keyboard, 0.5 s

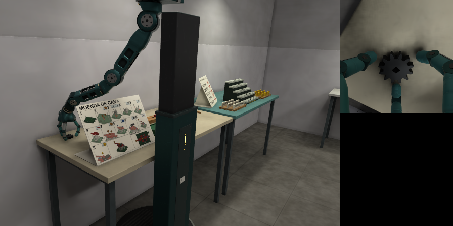R -583 560 1419, 0 100 0, 90 0 -43, 75, tips 0 -46 152, 40 23 153, -39 23 152. Base. Camera 576, 1 27 96, 100 -4 0

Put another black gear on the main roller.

> a1 q1 x23 thumb 0 12 0 index -11 -6 0 middle 11 -7 -1
